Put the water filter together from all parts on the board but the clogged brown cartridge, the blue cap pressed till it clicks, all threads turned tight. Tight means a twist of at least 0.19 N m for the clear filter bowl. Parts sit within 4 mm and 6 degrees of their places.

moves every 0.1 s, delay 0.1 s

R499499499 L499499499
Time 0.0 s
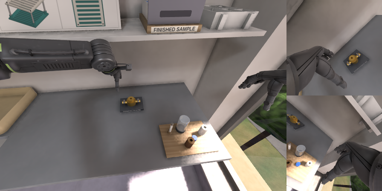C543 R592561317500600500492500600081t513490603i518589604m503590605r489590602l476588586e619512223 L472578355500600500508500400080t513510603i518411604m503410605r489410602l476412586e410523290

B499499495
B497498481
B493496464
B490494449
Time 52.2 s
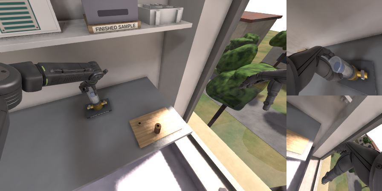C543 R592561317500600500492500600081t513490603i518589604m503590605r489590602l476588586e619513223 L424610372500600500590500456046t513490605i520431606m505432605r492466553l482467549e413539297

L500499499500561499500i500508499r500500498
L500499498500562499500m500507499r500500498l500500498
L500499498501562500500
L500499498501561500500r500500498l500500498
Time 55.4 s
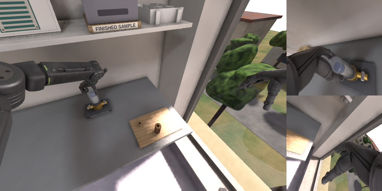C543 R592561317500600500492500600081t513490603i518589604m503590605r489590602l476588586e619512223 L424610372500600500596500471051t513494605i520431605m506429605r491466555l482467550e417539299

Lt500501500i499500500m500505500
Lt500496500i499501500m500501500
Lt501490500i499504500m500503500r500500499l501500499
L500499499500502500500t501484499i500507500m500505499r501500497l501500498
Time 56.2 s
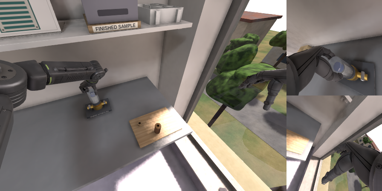C543 R592561317500600500492500600081t513490603i518589604m503590605r489590602l476588586e619512223 L424610372500600500594500465046t512491605i520432605m505433605r492466553l482467548e416538299

L500500499500558499500i500509499r500500498l500500498e452511471
L500500499500561500500
L500500499500562500500r500500498l500500498
L501500498501562500500
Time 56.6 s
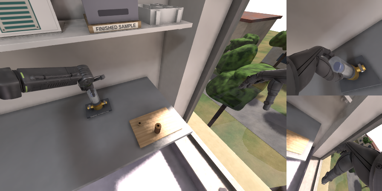C543 R592561317500600500492500600081t513490603i518589604m503590605r489590602l476588586e619513223 L424610373500600499556499417045t512491605i520432605m505433605r492467551l483467545e403540290

L501500498501561499500
L500500498501560499500r499499498l500499499
L500500499501559499500
L500500499501559499500
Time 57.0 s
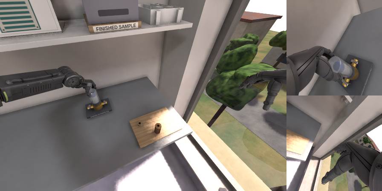C543 R592561317500600500492500600081t513490603i518589604m503590605r489590602l476588586e619513223 L424610372499600499489499401045t511490604i520432605m505432605r492466549l482467544e394544283

L500500499500560499500
L500500499500560498500t501488499i499508499m501507499r500499499
L501500498500552498500t500496500i500503500m500502500r500499500e531520528
L501500497501540498500t499500500i500499500m500499500r500501500
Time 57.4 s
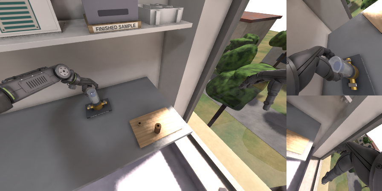C543 R592561317500600500492500600081t513490603i518589604m503590605r489590602l476588586e619512223 L424610373498600499429498429046t513490605i520432605m505432605r491466548l482466543e396554286

L501499497501525499500t499501500i500499500m499498500r500501500
L500500498501511499500t499501500i500498500m500498500
L500499498500493500500t499502500i500498500m500498500
L499499499500475501500t499505500i500495500m500495500r500500501l500500501
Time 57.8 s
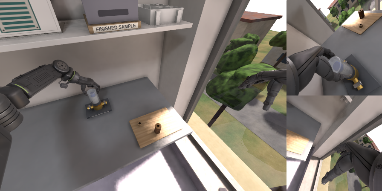C543 R592561317500600500492500600081t513490603i518589604m503590605r489590602l476588586e619512223 L424610372500600500409500459049t513492605i520430605m504430605r492466548l482466543e403558292

Re500500501 L499499499500457501500t500506500i500495500m500494500l500500502e471483476
L500499499500444500500t500504500i500496500r500500504l500501502
L501499498501439499500m501498500l500501505
L502499497501438498500t501500500
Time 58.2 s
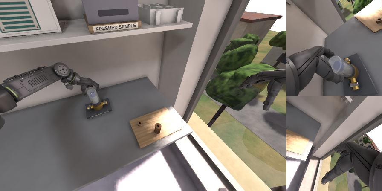C543 R592561317500600500492500600081t513490603i518589604m503590605r489590602l476588586e619512223 L424610373498600499433498426060t512497605i520425605m505425605r492466549l482466545e396553285

L503499497502438498500r500499503e500477498
L502498499502435499500r500500504e507488505
L500498501502431500500r500500503l501500501
L499497502503428501500
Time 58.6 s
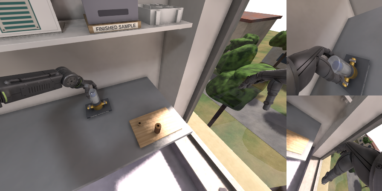C543 R592561317500600500492500600081t513490603i518589604m503590605r489590602l476588586e619512223 L424611372500600497497497400061t513497605i520424605m505424605r492466554l482467549e394544283

L499497502502427501500m500501500e539495532
L500498500502427501500t500495500i500503500m500503500e550493537
L500498499501433502500t500499500i500501500m500502500e557488536
L500498498500445502500t500496500i500505500m500505500e553489529
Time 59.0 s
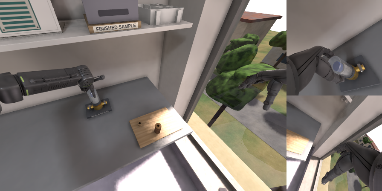C543 R592561317500600500492500600081t513490603i518589604m503590605r489590602l476588586e619512223 L424611372502600499571498429059t513497605i520425605m505425605r492466555l482467550e405543292

L500497498500461501500t500496500i500505500m500505500e543490521
L500497498500478501500m500505500
Lt500496500i500505500m500505500
Lt500496500i500505500m499500500
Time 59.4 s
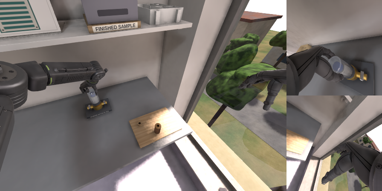C543 R592561317500600500492500600081t513490603i518589604m503590605r489590602l476588586e618512223 L424610372500600500596500473050t513492605i520430605m505430605r492466555l482467550e418539300

L500499499500505500500t500499500i500501500m500501500
L500500499500519500500t500493500i499502500m500503500r500500499
L500500499500535500500t501487499i499505500m500507499r500500497l500500498
L499500498499552499500t501485498i499507499m500508498e457499476
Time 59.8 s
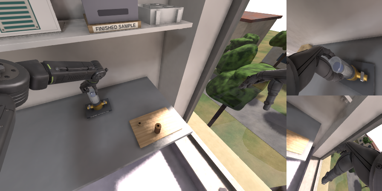C543 R592561317500600500492500600081t513490603i518589604m503590605r489590602l476588586e619512223 L424610372500600500595500469048t513492605i520431605m505431605r492466555l482467550e418538299

L499500498499563499500t500486498i500508499e448508469
L499500498500569499500t500485498i500509499m500509498r500500498l501500498e446517465
L500500498501570499500r500500498
L500500498501569499500t499485498r500500498l501500498
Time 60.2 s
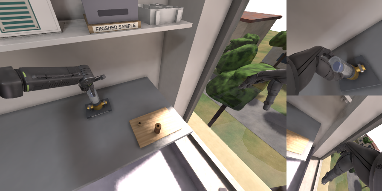C543 R592561317500600500492500600081t513490603i518589604m503590605r489590602l476588586e619512223 L424610372500600498557499418046t514490605i520431605m505432605r492466552l482467547e403540290

L500500498501567500500
L499500499501564500500r500500498l500500498
L499499499501562499500
L499499500501563499500
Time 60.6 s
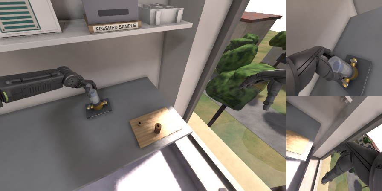C543 R592561317500600500492500600081t513490603i518589604m503590605r489590602l476588586e619512223 L424610372499600498483498401046t512490605i520431605m505431605r492466550l483467545e394545283

L499499500501566498500t501488499i499508500m500508499r500500499
L500500499501560497500t500495500i500503500m500503500
L501500498501549496500t498500500i499500500m500499500r500500501
L501500497500531497500t497501500i500499500m500498500r500500501
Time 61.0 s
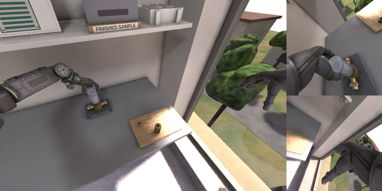C543 R592561317500600500492500600081t513490603i518589604m503590605r489590602l476588586e619512223 L424610373498600499423498437046t515490605i520431606m505432605r492467549l482467544e398556287

Lt498501500i500498500m500498500
L501499498499495499500t499502500i500498500m500497500
L500499498500477500500t499505500i500496500m500495500l500500501
L499499499500458501500t500506500i500495500m500495500r500500503l500500502
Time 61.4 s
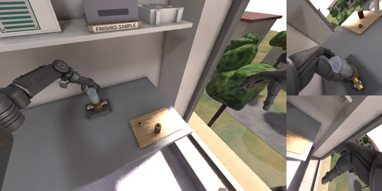C543 R592561317500600500492500600081t513490603i518589604m503590605r489590602l476588586e619512223 L424610372500600500410500457050t513492605i520429605m505429605r492467550l483467544e403558291

L499499498500445501500l500501503
L500499498501438500500t500502500e479471480
L502499498502437498500r500500502l500499503
L503499498502436498500l500499502e499477498
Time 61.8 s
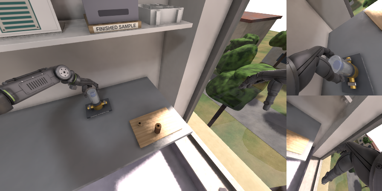C543 R592561317500600500492500600081t513490603i518589604m503590605r489590602l476588586e619512223 L424611372497600498446497416061t513498605i520424605m505424605r492467552l482468547e394553284

L503499499502434498500r500500502l500499502
L501498500502430500500
L499497502503428501500e529491526
L499497501502427501500t500497500i500503500m500502500r499500501e539493533
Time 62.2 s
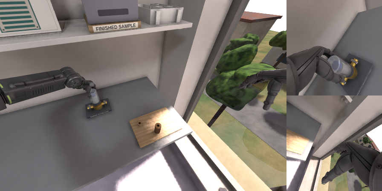C543 R592561317500600500492500600081t513490603i518589604m503590605r489590602l476588586e619512223 L424611372500600498517498401061t512498605i520424605m505424605r492467554l482467549e395546284

L500497500502427501500i500502500e551487537
L500498499501433502500t500501500i500501500e557486536
L500497499500445502500t500497500i500504500m500505500e555485530
L500497499500461502500m500505500e544489521
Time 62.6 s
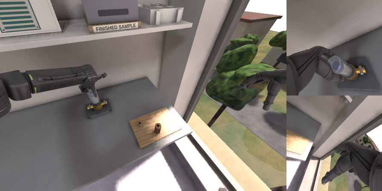C543 R592561317500600500492500600081t513490603i518589604m503590605r489590602l476588586e619512223 L424611372501600500583499444057t512496605i520426605m505426605r491467555l482467550e409543295

L500497499500478501500t500497500i500504500m500505500
Lt500497500i500504500m500505500
Lt500497500i500505500m501500500
L499499498m500499500
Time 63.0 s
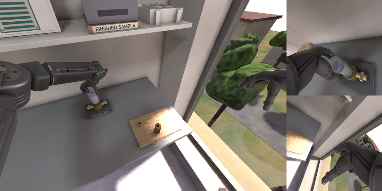C543 R592561317500600500492500600081t513490603i518589604m503590605r489590602l476588586e619512223 L424611372500600500597500475050t513493605i520430605m505430605r491467555l482467550e419540300

Lt500501500i499500500m500501500
L500499498500501500500t500495500i499502500m500504500
L500499498500512500500t500489499i499506499m500507499r500500498l500500498
L500499499500526500500t501485498i499508499m500508498
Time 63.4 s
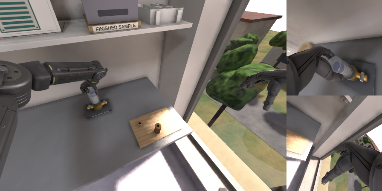C543 R592561317500600500492500600081t513490603i518589604m503590605r489590602l476588586e619512223 L424610372500600500597500475048t513492605i520431606m505431606r491467555l482467550e419540300

L499500499500544499500i499509499m500508498r500500497l501500498
L500500498500558499500t500485498i500510499m500510498l501499498e453503473
L500500498500567499500r500500498e447510466
L500500498500571500500r500500498l500500498
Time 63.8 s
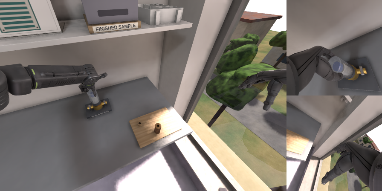C543 R592561317500600500492500600081t513490603i518589604m503590605r489590602l476588586e619512223 L424611372500600499572499431046t513490605i520432605m505432605r491467552l482466547e410538295

L500499498501569500500r500500498l500500498
L500500498501567499500
L500500498501564499500r500499498l500500498
L500499499501561499500
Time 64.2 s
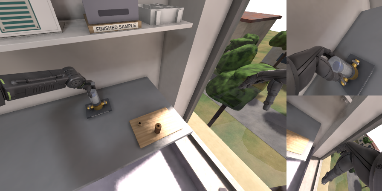C543 R592561317500600500492500600081t513490603i518589604m503590605r489590602l476588586e619512223 L425611372500600498502498400045t512490604i520432605m505432605r492467550l482466545e396542284

L499499499501561499500
L499500499501564499500t502486498i499510499r500499498l500499499
L500500499501565498500t501491499i499506499m500506499r500499499
L500500498501556497500t499498500i500502500m500501500r500500501l500500501
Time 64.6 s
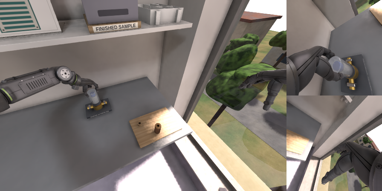C543 R592561317500600500492500600081t513490603i518589604m503590605r489590602l476588586e619512223 L424611373497600499437498423046t514490605i520432605m505432605r492466548l482466543e394551284

L501500497500542497500t498500500i500499500m500499500r500501501l500501501
L501499497500525498500t497501500i500499500m500498500
L501499498500508499500t498502500i500498500m500498500
L500499498500488500500t499502500i500498500m500497500
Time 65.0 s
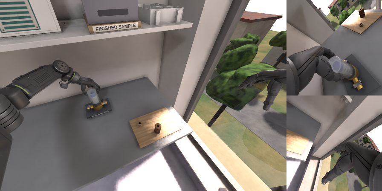C543 R592561317500600500492500600081t513490603i518589604m503590605r489590602l476588586e619512223 L424611372500600500409500459049t513492605i520430605m505430605r492466549l481466544e403558291

L499500498499469500500t499506500i500494500m500494500r500500501l501500501
L499500498500452500500t500505500r500500503
Re500500503 L500499498500442500500l501502503e474474476
L501498498501438499500r500501503l500501504
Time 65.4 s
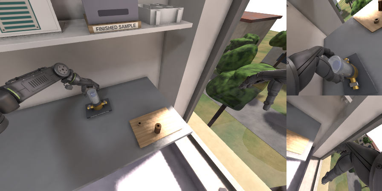C543 R592561317500600500492500600081t513490603i518589604m503590605r489590602l476588586e619512223 L424611372498600499430498429060t512497605i520425605m505425605r492466551l482466545e397557287

L502498498501438498500r500500502
L502499498502436498500r500500502e502478500
L502498500502433499500l500500501
L500498501503429500500r500500502l501500501
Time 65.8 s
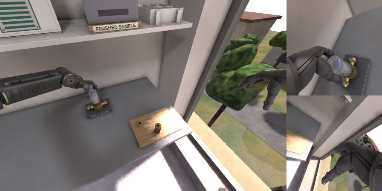C543 R592561317500600500492500600081t513490603i518589604m503590605r489590602l476588586e619512223 L424611372500600497494497400061t512498605i520424605m505424605r492467553l482467549e394546283

L500497502503428501500t500499500i500502500m500502500e532494528
L499497501502427501500t500498500m500501500e543494535
L500498500501428502500t500493500i499504500m500504500r500499499l500499500e554489537
L500498499500438502500t500497500i500504500r500499501e555488533
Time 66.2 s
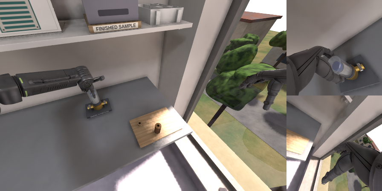C543 R592561317500600500492500600081t513490603i518589604m503590605r489590602l476588586e619512223 L424611372501600499568499427059t512497605i520426605m505425605r492467555l482468550e402544290

L500497498500451502500t500496500i500505500m500505500e549489526
L500497498500469501500t500496500i500505500m500505500r500500501l500500501
Li500505500m500505500
Lt500496500i500501500m500502500
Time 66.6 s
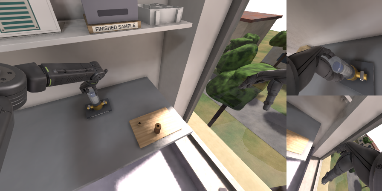C543 R592561317500600500492500600081t513490603i518589604m503590605r489590602l476588586e618512223 L424611372500600500596500471049t512492605i520431605m505430605r492466556l482467550e416541299

L500499498500499500500t501498500i499501500
L500499499500510500500t501492499i499504500m500504499r500500498l500500498e496495497
L500499499500524500500t501486499i499507500m500507499
L500500499500542500500t501485498i499508499r500500497l501500498
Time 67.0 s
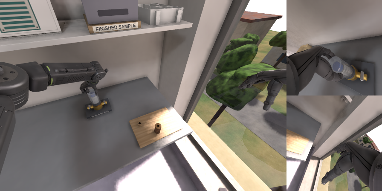C543 R592561317500600500492500600081t513490603i518589604m503590605r489590602l476588586e619512223 L424611372500600500595500468047t513491604i520431605m505431605r492466555l482467549e418540299

L499500498500556500500t501485498i499510499m500509498l501500498e455502474
L499500498500566499500t501484498r500500498
L499500498500570499500t500485498i500509499r500500498l500500498
L500499498500569500500r500500498l500500498
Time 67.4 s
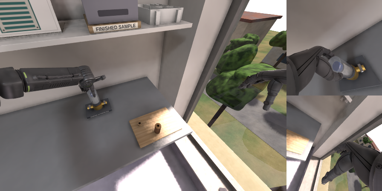C543 R592561317500600500492500600081t513490603i518589604m503590605r489590602l476588586e619512223 L424611372500600499557499418045t513490604i520432605m505432605r492466552l483467547e405539292

L500500498501566500500
L500500498501563499500r500500498l500500498
L499499499501561499500
L499499500501560499500
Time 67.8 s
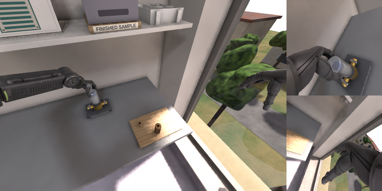C543 R592561317500600500492500600081t513490603i518589604m503590605r489590602l476588586e619512223 L424611372499600498485498401045t512489604i520431605m505431605r492466550l482467545e395543283

L499499500501564499500r500499498l500499499
L500499499501565498500t500490499i499507500m500506499
L501499498501557497500t499497500i500502500m500502500r500500501l501500500
L501499498501543497500t498500500i500499500m500499500r500501501l500501501
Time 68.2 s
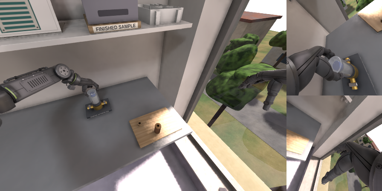C543 R592561317500600500492500600081t513490603i518589604m503590605r489590602l476588586e619512223 L424611373497600499424498435046t514490605i520431605m505432605r492465548l482466544e396554286

L501499498500526497500t498501500i500499500m500498500
L501500498499509498500t498501500i500498500m500498500
L501500498499490500500t499502500i500498500m500497500
L500500498500472501500t499507500i500494500m500494500r500500501l500500501
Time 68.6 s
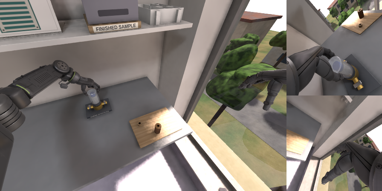C543 R592561317500600500492500600081t513490603i518589604m503590605r489590602l476588586e619512223 L424611372500600500409500458050t513492605i520429605m505429605r492466549l482467545e404558292

L499499498500454501500m500495500r500500502
Re500500503 L499499498500442500500t500504500r500499504l500500501e472474475
L501499498501439499500l500500501
L502499498502439498500r500500503l500500501
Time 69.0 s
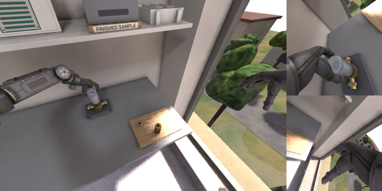C543 R592561317500600500492500600081t513490603i518589604m503590605r489590602l476588586e619512223 L424611373498600498442497418061t512498605i520424605m505424605r492466552l482467546e396554285

L502499498502438498500l500500501e502475500
L502498499502434499500r499500502l500500501
L500498500502431500500l501500501
L499497502503428501500i499501500m500501500r500500501l501500503
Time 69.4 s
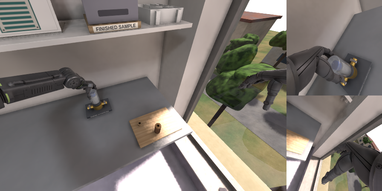C543 R592561317500600500492500600081t513490603i518589604m503590605r489590602l476588586e619512223 L424612372500600497510497401061t512498605i520424605m505424605r492466555l482467547e394545284

L499497501502428501500
L500498500501428501500t501495500i499503500m500503500e549497536
L500499499501436501500t501498500i500503500e554489534
L500498499500448502500t500496500i500505500m500505500e552486527
